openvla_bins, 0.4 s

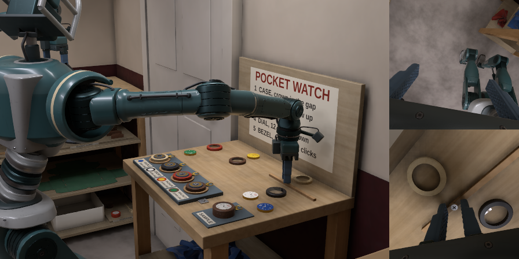R 272 141 1398, 1 96 29, -6 29 -96, 22. L -494 -214 1692, 1 96 29, 70 20 -69, 110. Base. Camera 564, -1 -96 -29

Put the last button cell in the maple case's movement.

128 129 128 128 128 128 0 128 128 128 128 128 128 255 128 128 128
